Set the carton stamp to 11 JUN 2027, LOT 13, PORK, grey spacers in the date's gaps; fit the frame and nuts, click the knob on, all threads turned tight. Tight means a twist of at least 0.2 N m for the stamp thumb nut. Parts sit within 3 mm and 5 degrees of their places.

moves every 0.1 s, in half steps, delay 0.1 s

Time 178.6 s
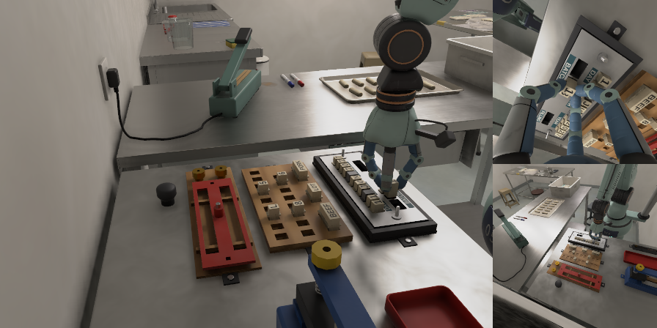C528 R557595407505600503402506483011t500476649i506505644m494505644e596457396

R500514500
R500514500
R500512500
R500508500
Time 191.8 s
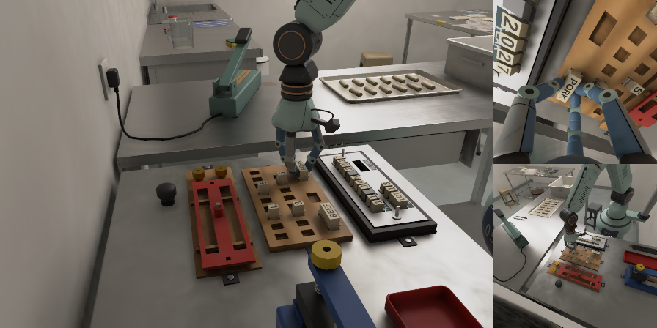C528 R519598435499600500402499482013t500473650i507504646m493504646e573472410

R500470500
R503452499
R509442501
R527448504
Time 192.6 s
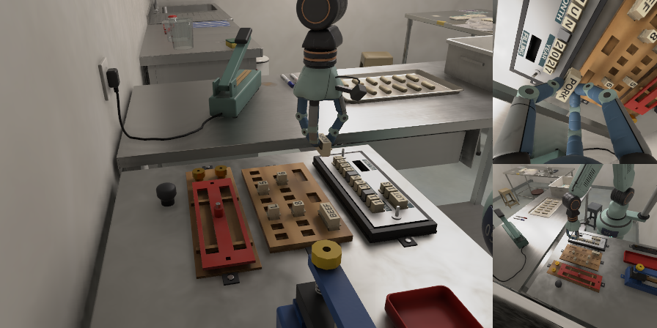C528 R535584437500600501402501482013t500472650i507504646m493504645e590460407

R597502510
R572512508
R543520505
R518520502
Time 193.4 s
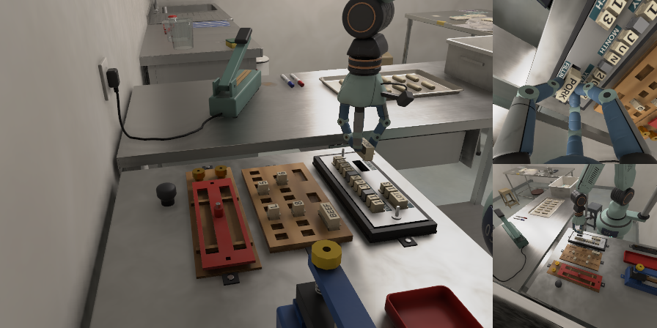C528 R552588438502600501402503482013t500472650i507504646m493504645e595458407

hold
hold
hold
R496508502499500497500
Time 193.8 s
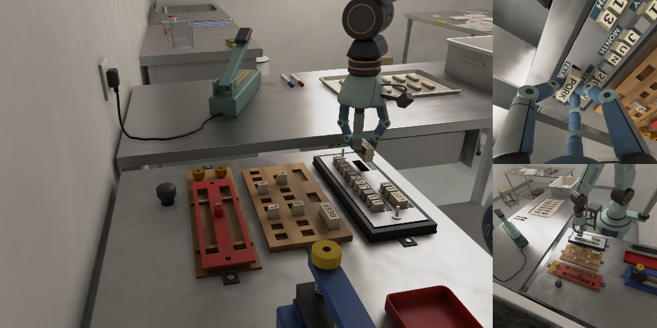C528 R552589438503600501402503482013t500472650i507504646m493504645e595458407

R493518503499498494500
R494522501
R497518501
R500516500
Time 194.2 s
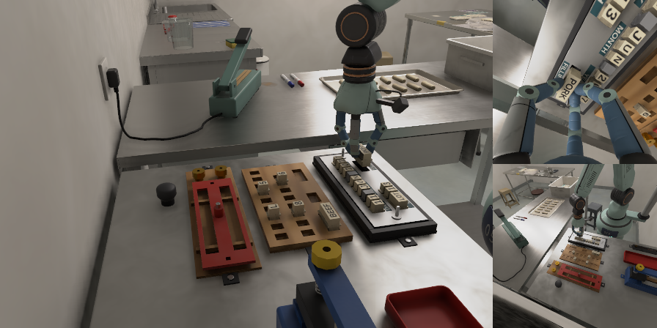C528 R551593439505600501402505481013t500472650i507504646m493504645e591460409

R500514500
R500514500
R500514500
R500514500
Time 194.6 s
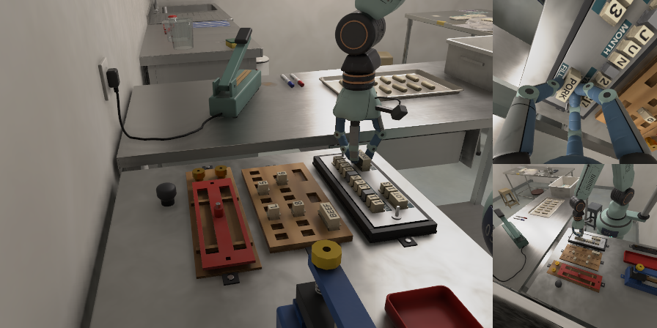C528 R551596439505600501402505481013t500472650i507504646m493504645e589461410

R500512500
hold
R500502500
hold
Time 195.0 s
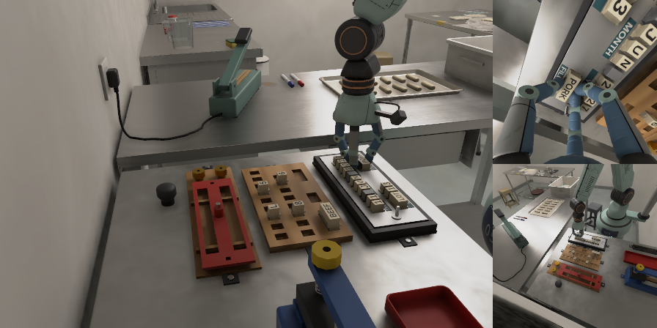C528 R551598439505600501402505481013t500472650i507504646m493504645e587463411

hold
Rt500496499i503502500m497502500
hold
hold
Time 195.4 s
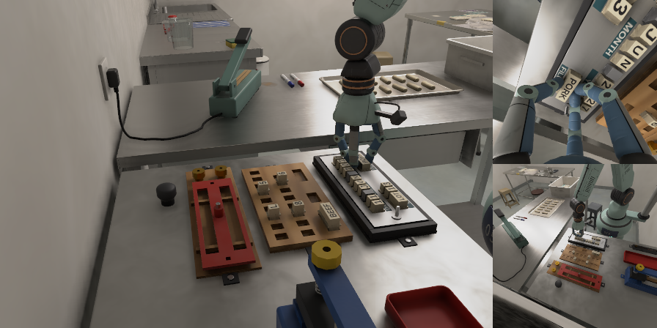C528 R551598439505600501402505481015t500470649i508504646m493504645e587463411

Rt500495499i503502500m497502500
Ri504502500m496502500
Rt500499499i504502501m496502501
hold
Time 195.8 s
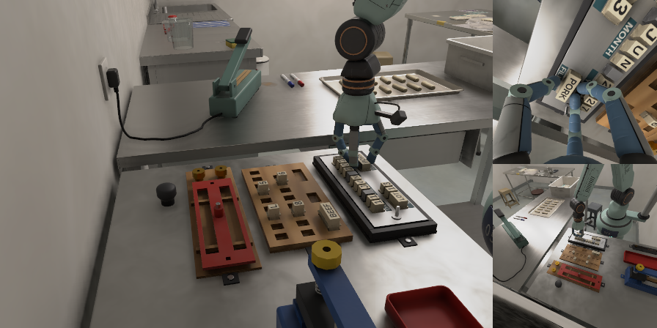C528 R551598439505600501402505481025t500465648i512507646m489507645e587463411

Rt500502499i501501501
hold
hold
R500484500t500503500i515509500m487508501
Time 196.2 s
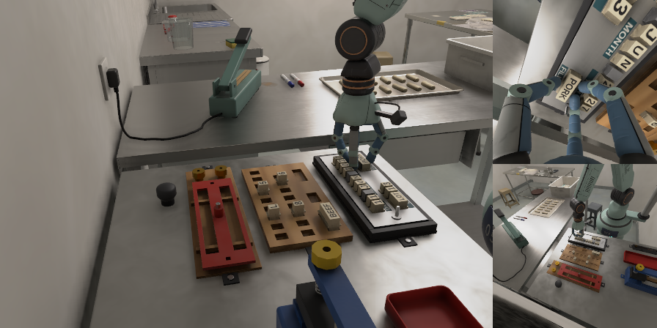C528 R551598439505600501402505481026t500467647i513507647m487507646e587463411

R498468499i518510499
R490458493i512507499
R477460484i504502500m495503500
R451470472i499500501
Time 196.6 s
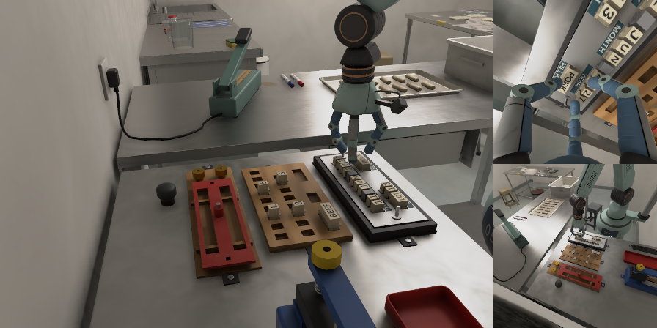C528 R549591438505600501402505481044t500470647i528516646m475515647e591460408

R426484459499500502500
R408494447
R400498441499500502500
R395500438499500504500
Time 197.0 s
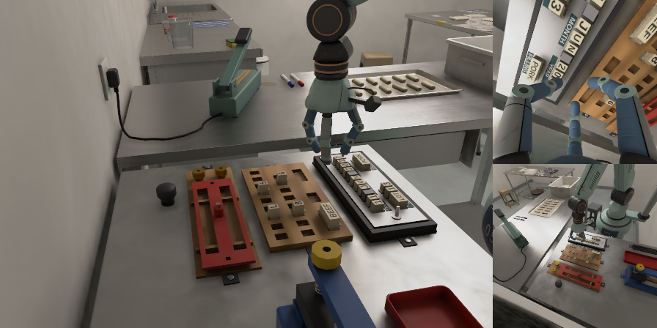C528 R532587428504600501402504481045t500470647i527516647m474515647e587462405

R395502438
R394500440
R394500440498502503500
R395502438
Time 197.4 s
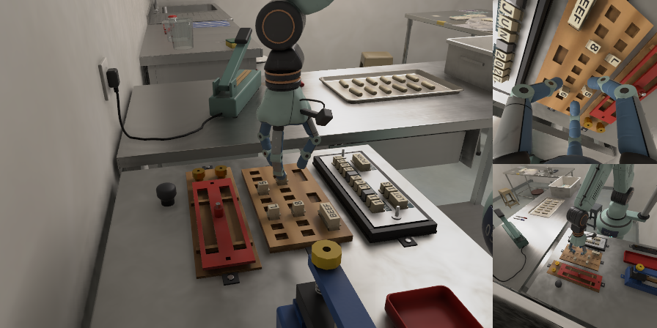C528 R509587415503600501402503482045t500470647i526516647m474515647e575469401

R396502439499500504500
R405504445
R416506453499500504500
R442512468
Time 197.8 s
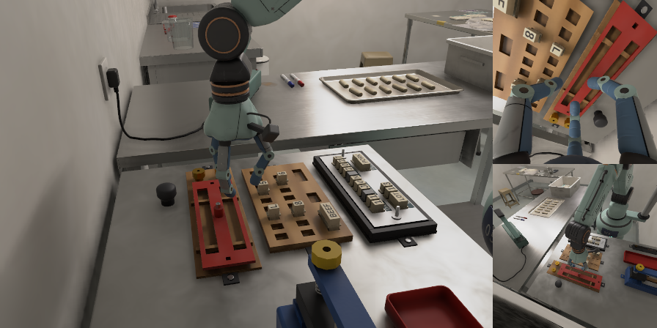C528 R488588402501600501402501482045t500470647i526516647m474515647e563479396

R466516482
R486514493
R497512498
R500508500
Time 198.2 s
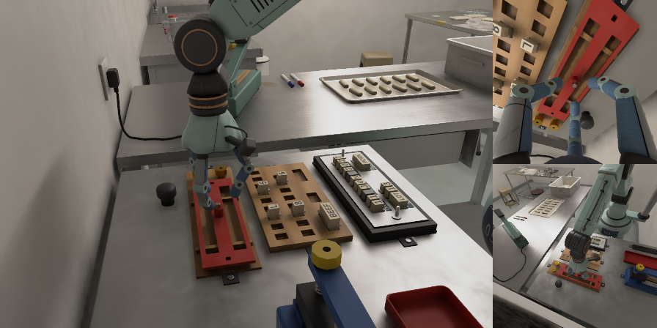C528 R481591398500600500402500482045t500470647i526516647m474515647e557486394

R502506501
R501504503
hold
R500500500
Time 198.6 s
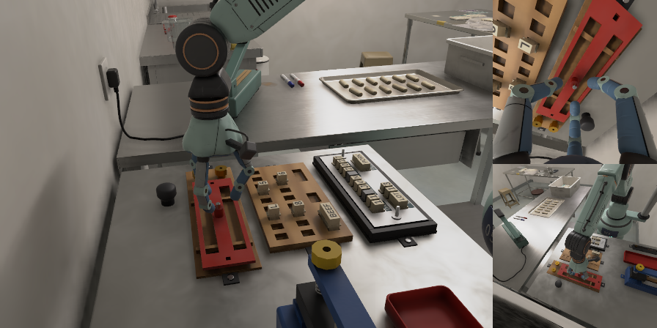C528 R481592398500600500402500482045t500470647i526516647m474515647e557486395

hold
R500502500t500506500i495497500m505497500
R500510500
R499518502t500506500i495497500m505497500
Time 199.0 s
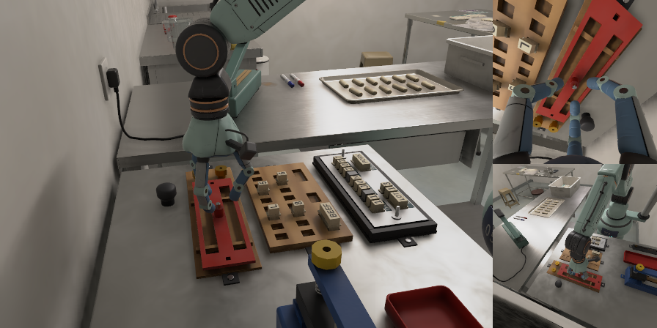C528 R481592398500600500402500482039t500473647i524514647m476514647e557487395

R499522502t500502499
R502522501t500507498i492495497m508495497
R502516501t500501499i499499499m501499499
R500510500t500506498i493496497m507496497
